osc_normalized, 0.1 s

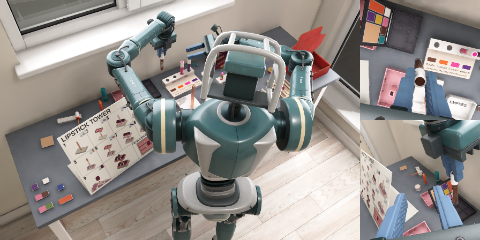R 528 101 345, -9 95 -29, 100 10 0, 38. L 595 225 284, 13 9 -99, 52 -85 -1, 16. Base. Camera -615 204 1366, 60 -4 -80, -3 -100 2

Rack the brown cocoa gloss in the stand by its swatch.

[0.000, 0.000, 0.000, 0.000, 0.000, 0.000, 0.31, 0.000, 0.000, 0.000, 0.000, 0.000, 0.000, 1.00, 0.026, -0.046, 0.000]
